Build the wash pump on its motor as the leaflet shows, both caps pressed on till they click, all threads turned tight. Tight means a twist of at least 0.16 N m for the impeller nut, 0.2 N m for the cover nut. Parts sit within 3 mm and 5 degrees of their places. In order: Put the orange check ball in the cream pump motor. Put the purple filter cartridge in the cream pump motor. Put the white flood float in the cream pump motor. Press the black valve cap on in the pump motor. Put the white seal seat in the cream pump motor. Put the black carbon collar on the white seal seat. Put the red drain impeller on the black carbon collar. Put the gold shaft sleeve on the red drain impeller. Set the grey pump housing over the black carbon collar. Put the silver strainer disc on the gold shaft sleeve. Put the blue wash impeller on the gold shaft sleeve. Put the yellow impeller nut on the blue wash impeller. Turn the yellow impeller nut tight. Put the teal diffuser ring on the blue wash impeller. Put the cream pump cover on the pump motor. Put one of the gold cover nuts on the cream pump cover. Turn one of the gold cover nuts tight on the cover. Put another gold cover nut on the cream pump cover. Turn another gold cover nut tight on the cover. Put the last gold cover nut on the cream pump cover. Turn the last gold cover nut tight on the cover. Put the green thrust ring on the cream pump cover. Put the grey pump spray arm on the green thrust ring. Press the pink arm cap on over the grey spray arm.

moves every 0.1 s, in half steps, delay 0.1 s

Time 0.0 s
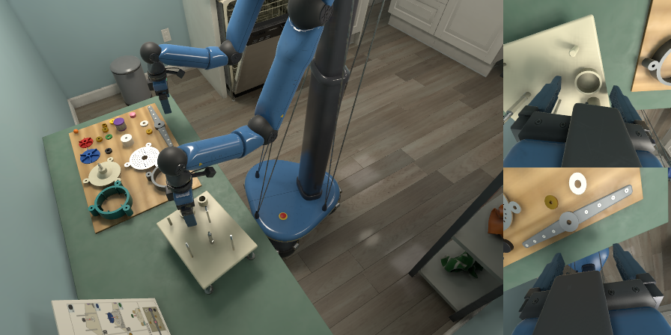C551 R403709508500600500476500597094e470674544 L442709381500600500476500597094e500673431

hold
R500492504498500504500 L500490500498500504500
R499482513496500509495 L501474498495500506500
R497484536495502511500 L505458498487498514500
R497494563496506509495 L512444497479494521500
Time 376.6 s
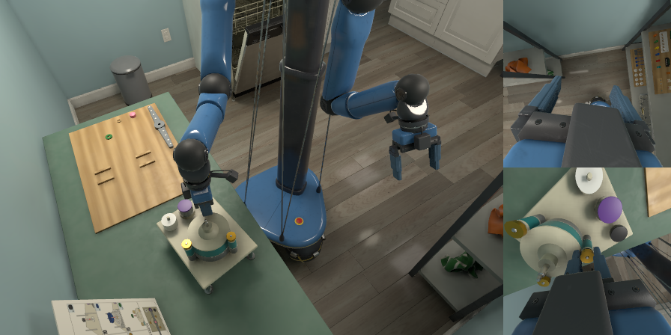C551 R458692371501600500495500600025e465648449 L604674386522588459403515479094e562674464

R496498500499614502500
R497498501499614502500
R497498501500614500510
R497498501500614500507
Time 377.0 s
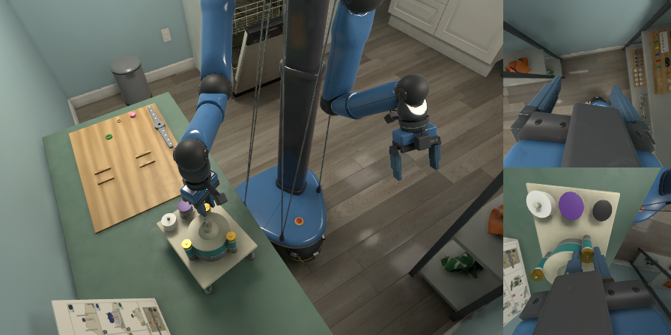C551 R458692371501600500573500568025e465648450 L604675385522588459403515479094e562674464

R497498501500606500500
R497498501502566501500
hold
hold
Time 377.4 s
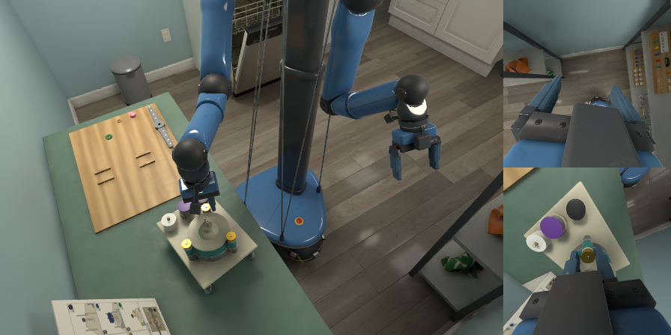C551 R458692371500600500597500523032e464648449 L604674386522588459403515479094e561674464

hold
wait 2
R499500502498452499500
R499500502498404499500
R500500500500388500500
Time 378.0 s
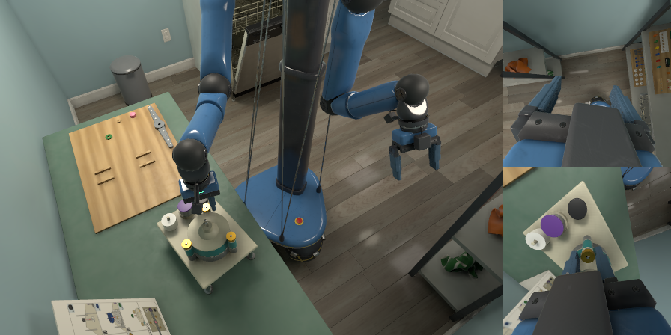C551 R458692371501600500583500556032e464648450 L604674386522588459403515479094e561674464

R500498500500388500500
R500498500500386500500
R500500500500386500500
R500500500500386500500
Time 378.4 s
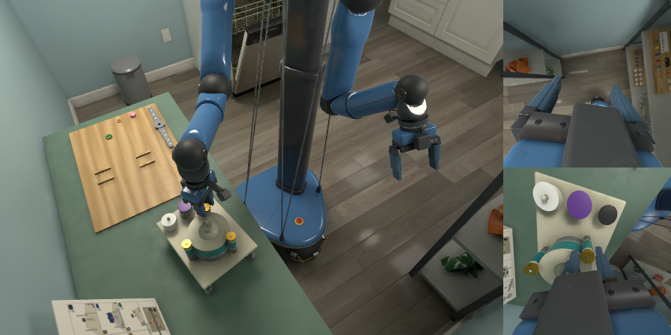C551 R458692371500600500511500599032e465648449 L604674386522588459403515479094e561674464

R500500500500388500500
R500500500498388499500
R502500501498386499500
R499500502500386500500
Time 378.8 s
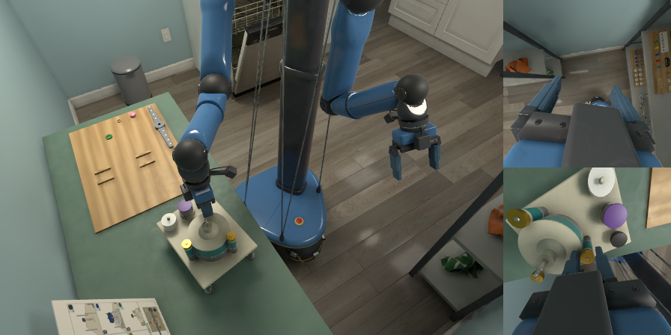C551 R458692371500600500440500580032e465648450 L604674386522588459403515479094e562674464

R500500500500386500500
R500498500500386500500
R500498500500388500500
R500500500499388502500
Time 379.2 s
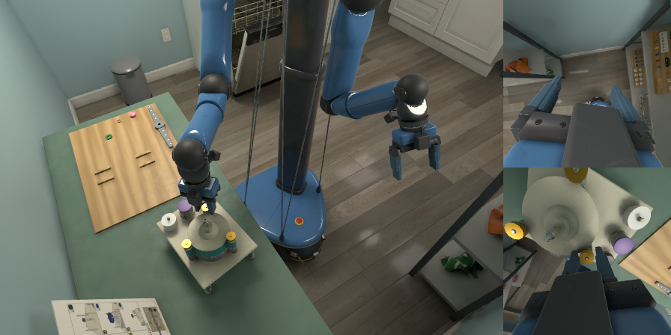C551 R458692371501600500400501505032e465648449 L604674386522588459403515479094e562674464

R500500500499386502500
R501500503500386500500
R500500500500386500500
R500500500500386500500
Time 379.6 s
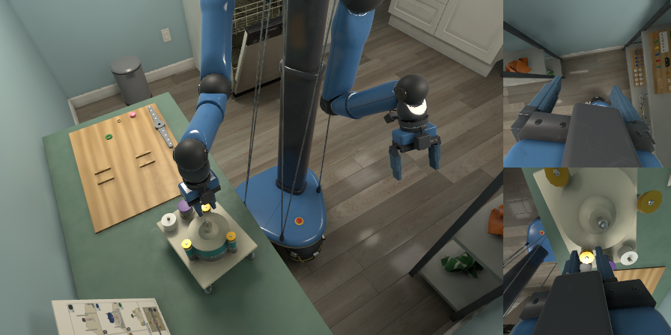C551 R458693371500600500432500427032e465648450 L604674386522588459403515479094e562674464

R500498500500388500500
R500500500500388500500
R500500500500386500500
R500500500500386500500
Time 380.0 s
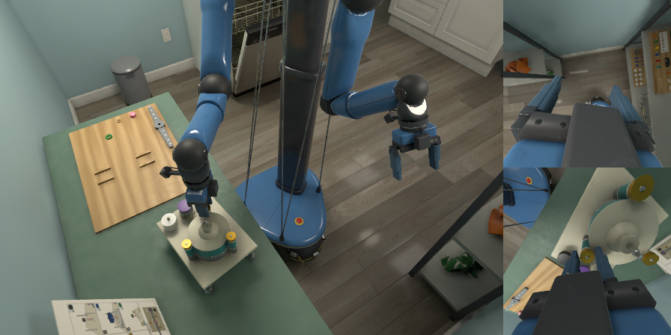C551 R458693371500600500522500402032e465648449 L604674386522588459403515479094e561674464

R499500502500388500480
R499500502500388500500
R500500500500402500500
R500498500498482499500
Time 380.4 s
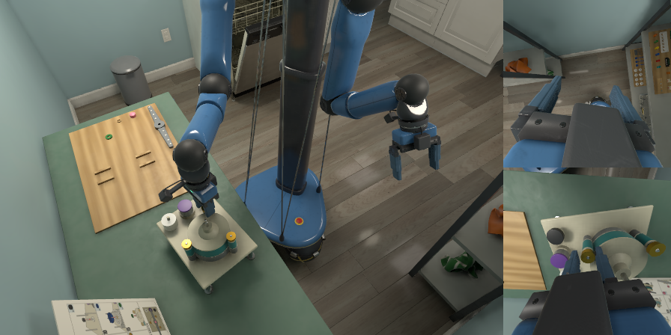C551 R458693371500600500582500443029e465648449 L604674386522588459403515479094e562674464

R499498502500568500500
R499498502500606500500
R499498502500614500500
R499498502500614500500
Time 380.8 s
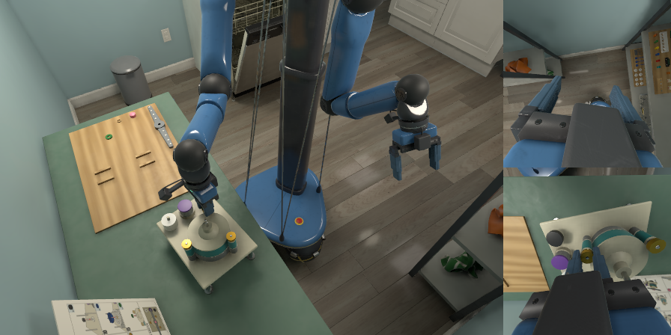C551 R458693371500600500546500411023e465648450 L604675385522588459403515479094e562674464

R499498502500614500500
R499498502500614500500
R500498500500614500500
R500498500500614500500
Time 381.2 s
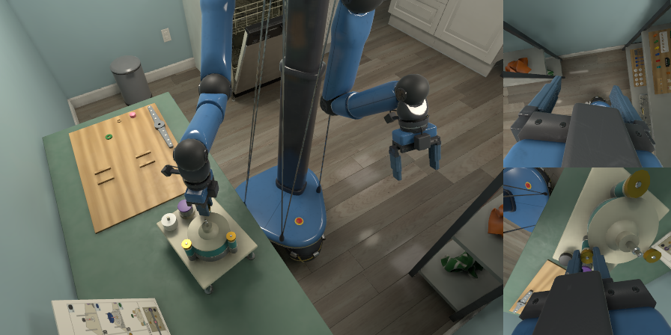C551 R458693371500600500462500408023e465648450 L604674385522588459403515479094e562674464

R498498499500612500500
R498498499500614500500
R498498499500614500500
R498498499500614500500
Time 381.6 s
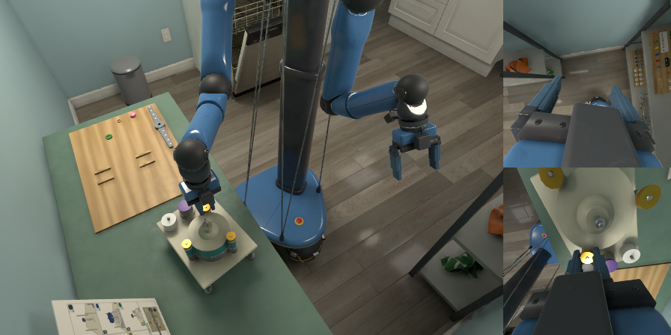C551 R458693371500600500405500469023e465648450 L604674386522588459403515479094e562674464

R498498499500614500500
R498498499501614498500
R498498499500614500500
R498498499500614500500
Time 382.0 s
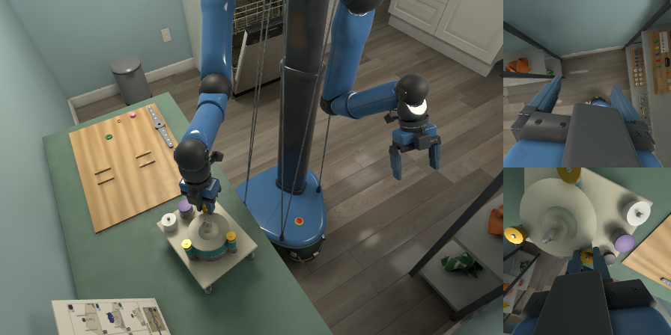C551 R458693371500600500415500553023e465648450 L604674386522588459403515479094e562674464

R497498501500614500500
R497498501500614500500
R497498501500612500500
R497498501500612500500
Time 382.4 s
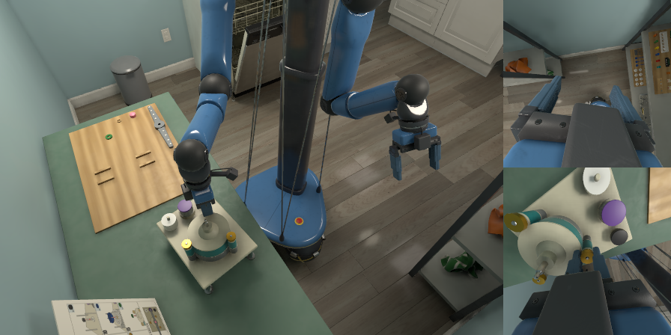C551 R458693371500600500485500599023e465648450 L604675385522588459403515479094e562674464

R497498501500614500500
R497498501500616500500
R497498501500616500510
R497498501500614500509
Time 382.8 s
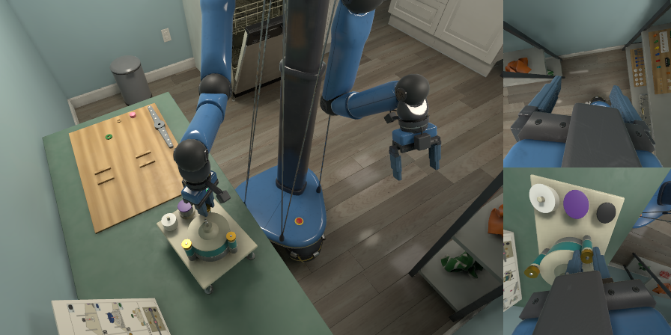C551 R458693371500600500566500576023e465648450 L604675385522588459403515479094e562674464

R497498501500606500500
R498498499500568500500
hold
hold
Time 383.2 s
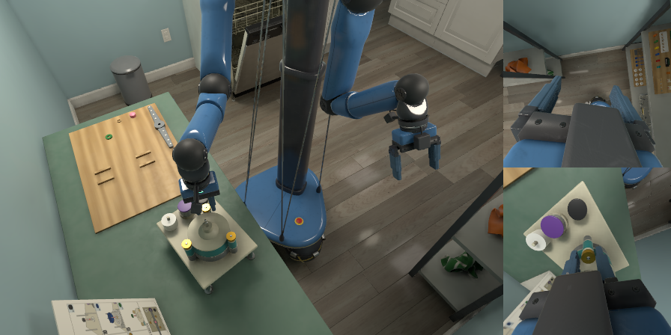C551 R458693371500600500597500523032e465648450 L604674386522588459403515479094e561674464

R502500501500500500500
hold
hold
hold
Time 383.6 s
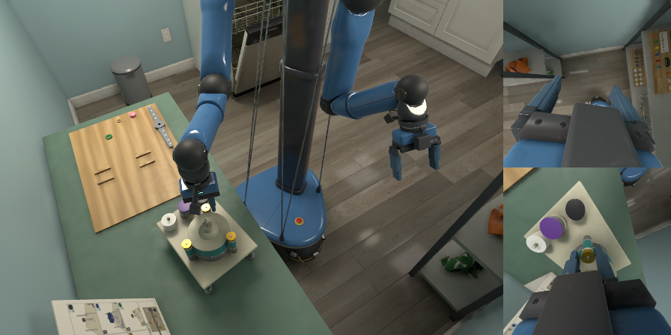C551 R458693371500600500597500523032e465648450 L604674386522588459403515479094e561674464

R500498500500456500500
R500500500500412500500
R500500500500396500500
R499500502500394500500
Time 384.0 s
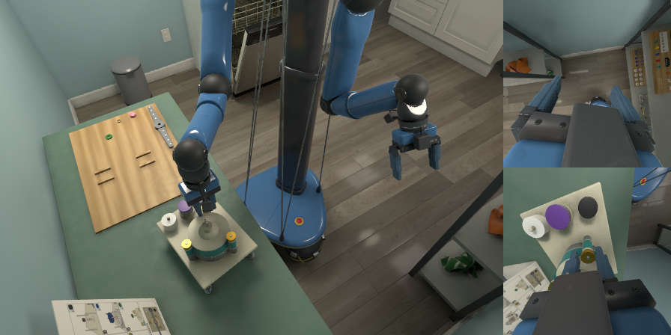C551 R458693371500600500572500569032e465648450 L604674386522588459403515479094e561674464

R499498502500396500500
R500500500500396500479
R500500500500396500500
R500500500500402500500
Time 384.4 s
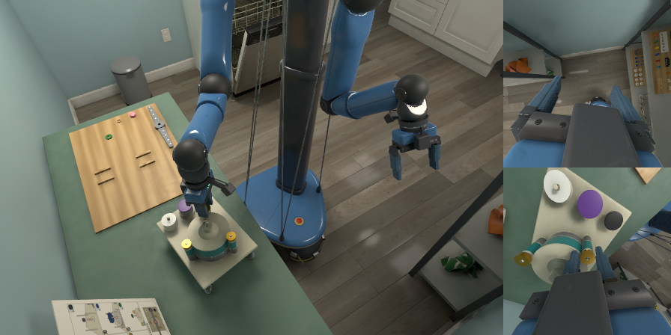C551 R458693371500600500501500600032e465648450 L604674386522588459403515479094e561674464

R500500500500440500500
R500498500500486500500
R501498503500532500500
R500498500500568500500
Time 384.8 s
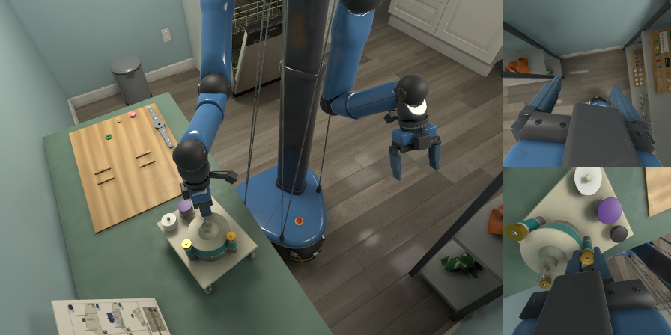C551 R458693371500600500492500600025e465648450 L604674385522588459403515479094e562674464

R500498500500584500500
R500498500500586500500
R500498500500586500500
R500500500500586500500
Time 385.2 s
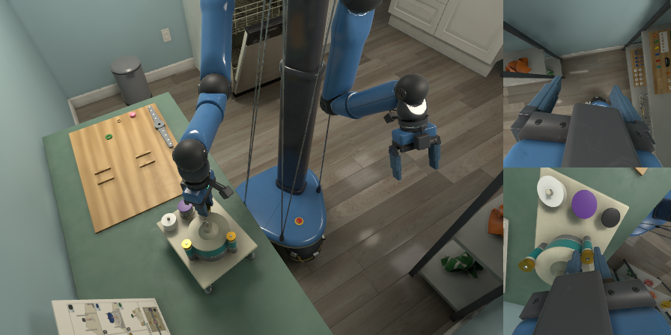C551 R458693371500600500554500584026e465648450 L604674386522588459403515479094e561674464

R500500500500586500500
R500500500500580500500
R500500500500548500500
hold
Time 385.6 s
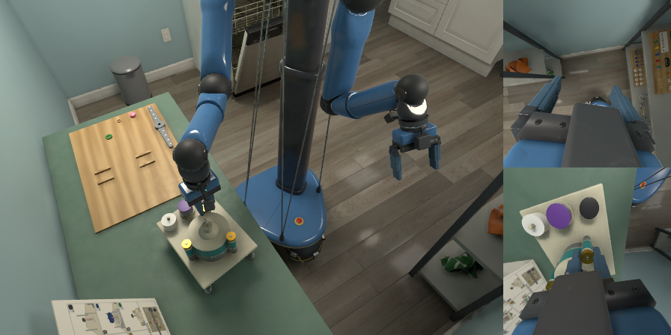C551 R458693371500600500586500552025e465648450 L604674386522588459403515479094e562674464

R498500499500504500500
hold
hold
R498500499500530500500
R498500499500554500500
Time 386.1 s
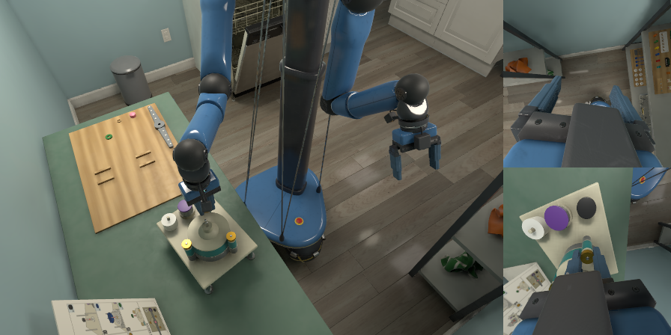C551 R458693371501600500587499549025e465648450 L604674386522588459403515479094e562674464

R498500499500540500500
R498500499499516502500
hold
hold
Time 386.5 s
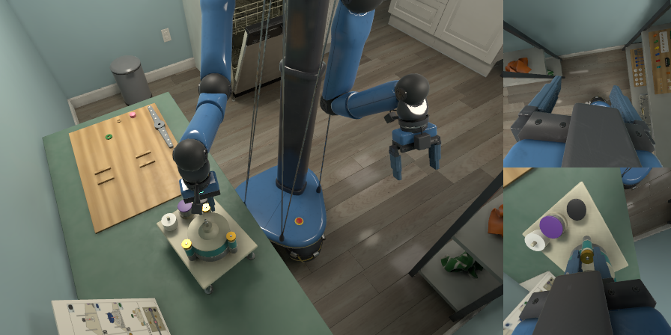C551 R458693371500600500596500527025e465648450 L604674386522588459403515479094e562674464

hold
R498500499500500500510
R498500499500500500506
hold
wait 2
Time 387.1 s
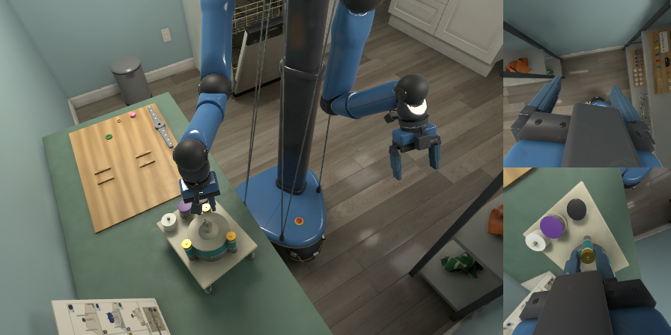C551 R458693371500600500596500527031e465648450 L604674386522588459403515479094e562674464

hold
hold
hold
hold
R498482504
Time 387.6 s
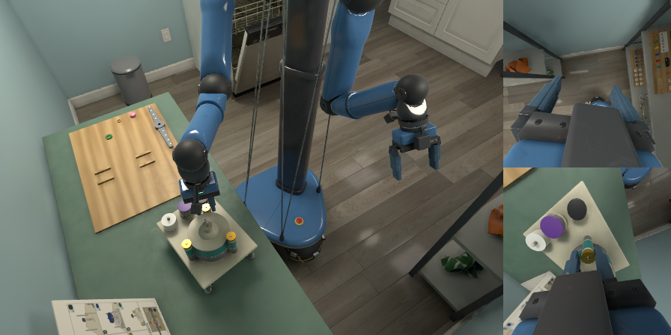C551 R458693371500600500596500527031e465648450 L604674386522588459403515479094e562674464

R492468507
R476472522500498500500
R456484541500494500500
R436502563495492502500
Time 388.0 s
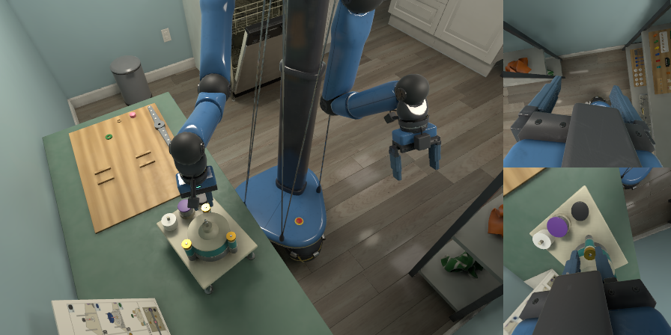C551 R454688375500600500596500528031e462651453 L604675385522588459403515479094e562674464

R422516574490492502500
R414524581492492503500
R413524583496492503503
R415526584498492504500
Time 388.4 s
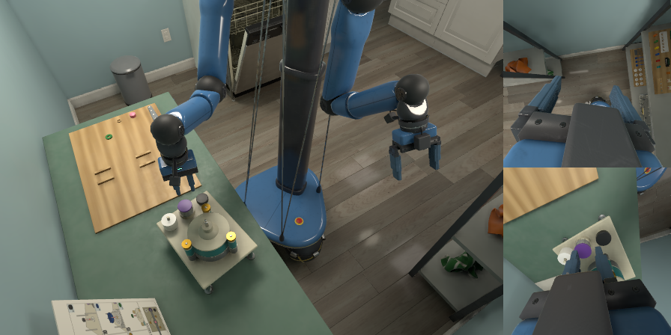C551 R437691391499600494594503534031e457661469 L604674386522588459403515479094e562674464

R415526582501490503500
R413526583503490504500
R413526583504488502500
R415526584506488501500
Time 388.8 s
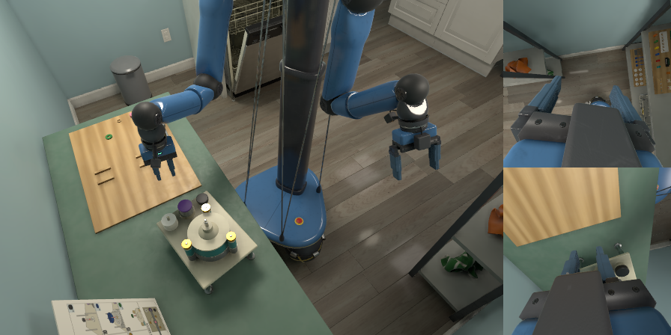C551 R418697410497600494591505541034e453666481 L604674386522588459403515479094e562674464

R416526586509488500500
R416526586508488497500
R415526584506488496500
R415526582505488498500
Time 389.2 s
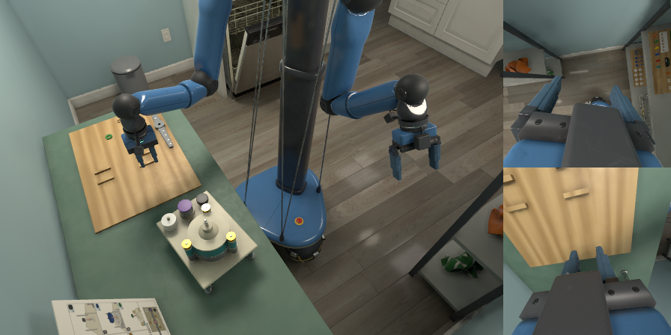C551 R399703429500600498587501550034e448668488 L604674386522588459403515479094e562674464

R415526584502488501503
R415524584502488501500
R415524584502488501500
R414524581501488503500
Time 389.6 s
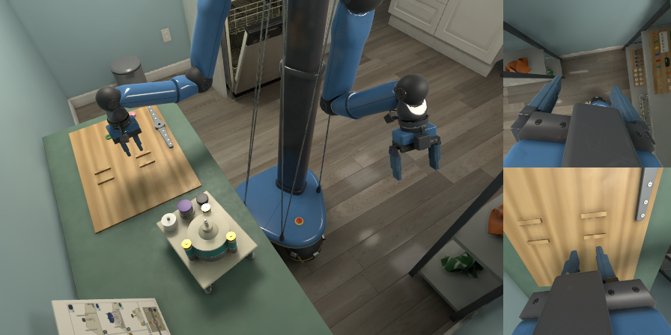C551 R380708447501600500582499558036e442667494 L604674386522588459403515479094e562674464

R414526581499488502500
R413524583500490500500
R413524583502490501500
R417524578501490503500
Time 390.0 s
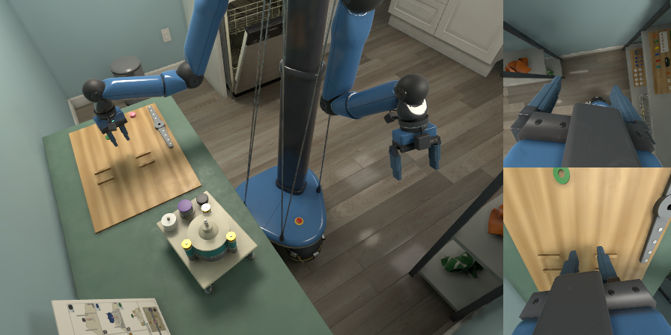C551 R359715468501600500576499566037e432664498 L604674386522588459403515479094e562674464

R422522574501492503500
R434518562499494502500
R447514548500496500500
R465514532502498501500
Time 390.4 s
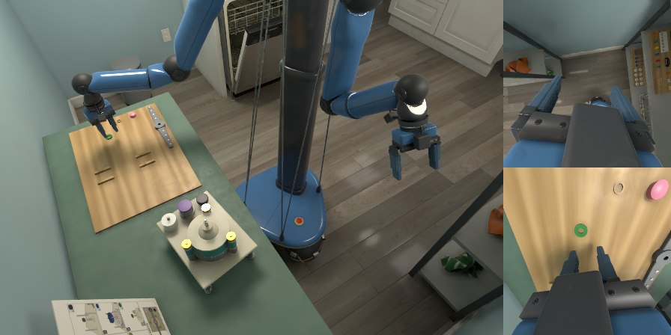C551 R346719481501600499572500569037e422659501 L604674386522588459403515479094e562674464

R481512518
R492508507
R497502501
hold
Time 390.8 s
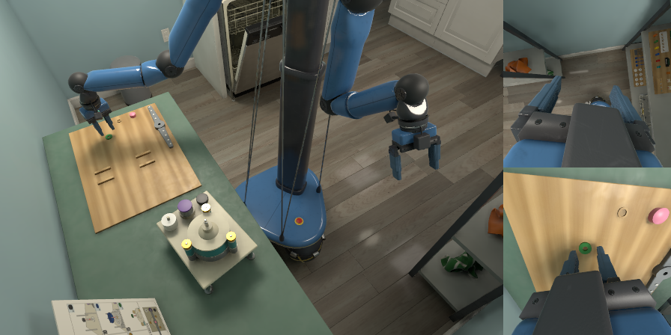C551 R342721485501600500572499570037e419658502 L604674386522588459403515479094e562674464

hold
hold
R498510495
R497520492
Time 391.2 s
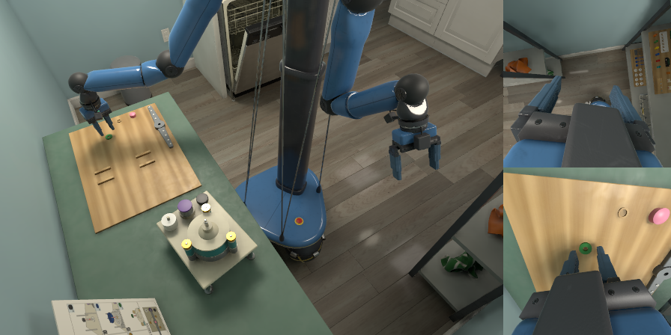C551 R342723484500600500572499569037e419658502 L604674386522588459403515479094e562674464

R499524493
R499524497499498502500
R498522499
R500518500
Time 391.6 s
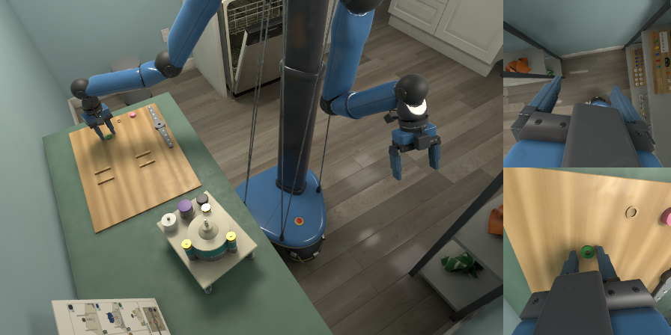C551 R341728483500600500571500570037e418657501 L604674386522588459403515479094e562674464

R500510500
hold
hold
R500500500500500500480
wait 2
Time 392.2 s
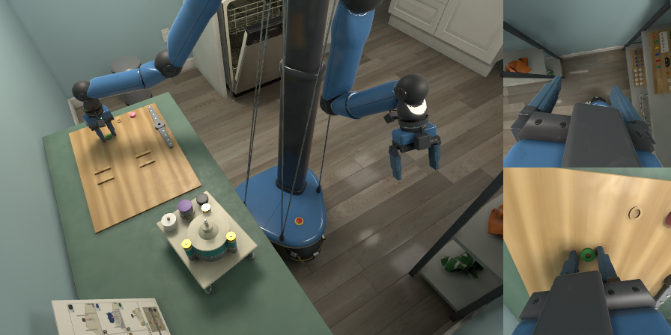C551 R341729483500600500571500570037e418657501 L604674386522588459403515479094e561674464

hold
hold
hold
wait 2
R505486494
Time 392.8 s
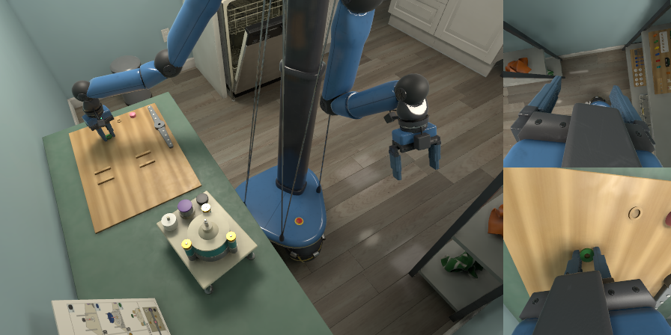C551 R341729483500600500571500570025e418657501 L604674386522588459403515479094e561674464

R513472486
R530470470500494500500
R547474451501488498500
R564472433501482498500
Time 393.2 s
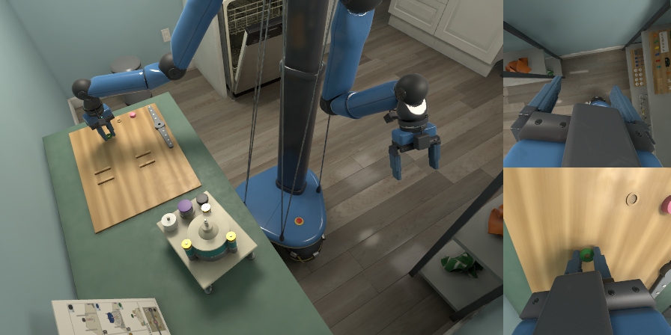C551 R347723477500600500568500573025e424660499 L604674386523588459403515479094e561674464

R575466420500478500500
R579466415500474500500
R582466415499472497500
R582466415499472497500
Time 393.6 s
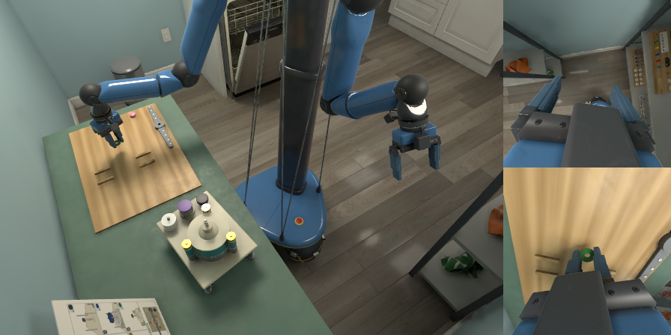C551 R364716458499600500553500585025e435665495 L604674386523588459403515479094e561674464

R580464414500470500500
R580464414500468500500
R582466415499468497500
R583466413499468497500
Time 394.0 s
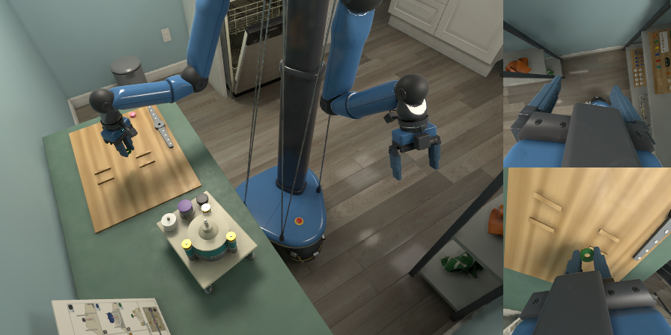C551 R382708439499600500532500595025e442666490 L604674386523588459403515479094e561674464

R581464412501466498500
R579464411500466500500
R578464413497466501500
R578464413495464502500
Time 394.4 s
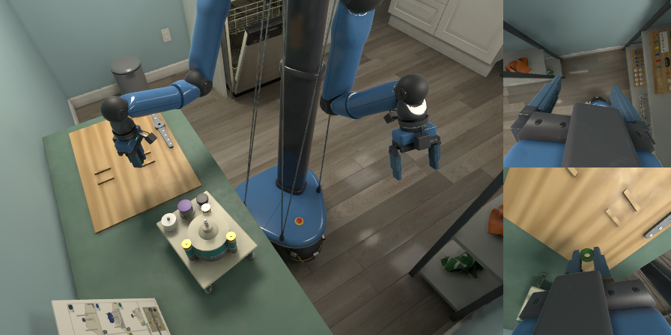C551 R402699417498600499503501600025e446665481 L604674386523588459403515479094e561674464

R581464412492466503500
R581464412492466503500
R581464412494466504500
R579464411495468502500
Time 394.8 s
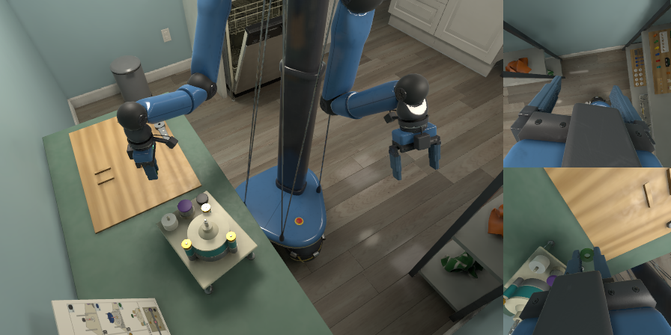C551 R418692400496600494480505598025e451662472 L604674386523588459403515479094e561674464

R578464413497470501500
R580464414501470498500
R582464415504472497500
R581464416508474497500
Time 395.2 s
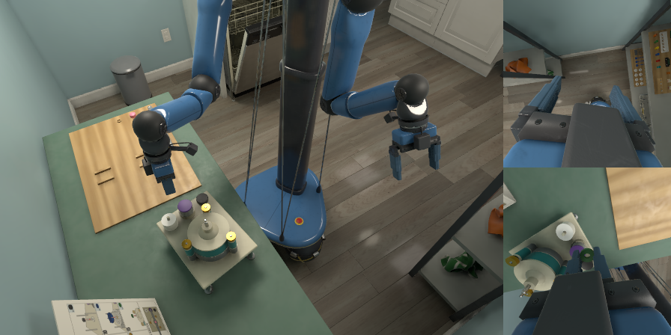C551 R435684381498600495458504591025e455653457 L604674386523588459403515479094e561674464

R580464418510474498500
R579464420507476499500
R573468424503478499500
R562476434498482499500
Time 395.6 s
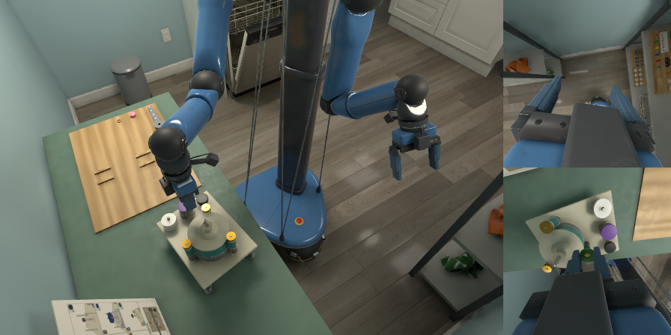C551 R453677363499600501442499582025e462637440 L604674385523588459403515479094e561674464

R549488448498486499500
R533500467498492499500
R518506480498496499500
R506508492
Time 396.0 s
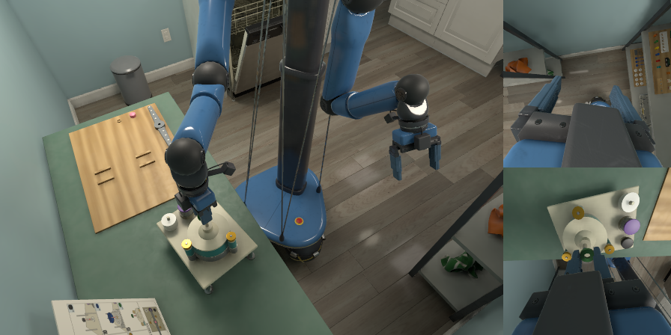C551 R461676354500600500436500577025e465627434 L604675386522588459403515479094e562674464

R501502498500498500500
hold
hold
hold
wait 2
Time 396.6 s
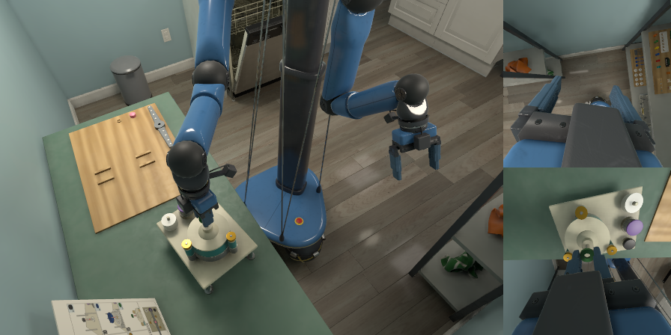C551 R461677354500600500436500577025e466627434 L604674386522588459403515479094e561674464

hold
R501504503
R501506503
R501506503
R502504501
hold
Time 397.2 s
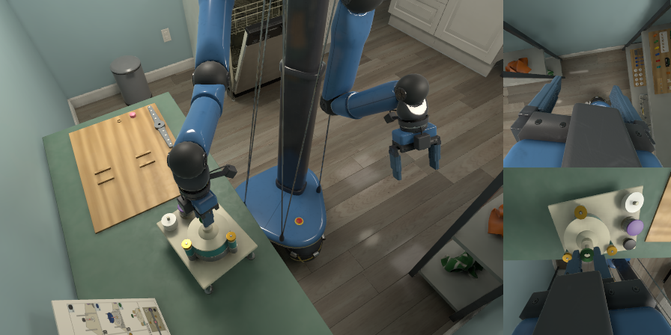C551 R461678355500600500436500577025e466628434 L604674386522588459403515479094e562674464

R500502500
R499506502
R499510502
R500510500
